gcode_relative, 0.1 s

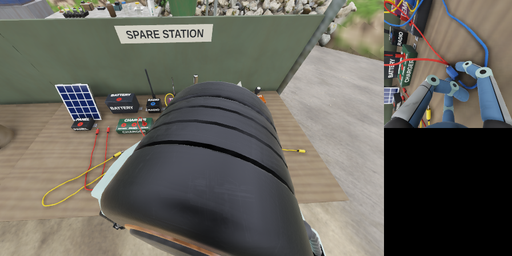R 275 362 23, 73 -9 -68, -67 10 -73, 37, tips 0 28 102, 21 13 147, -21 14 147. Base. Head -3 54. Camera 57 206 582, 58 -3 -81, -5 -100 0

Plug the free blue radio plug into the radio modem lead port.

G91 G1 X0.0 Y-1.0 Z-3.6 A0.0 B0.0 C0.0 S57.2
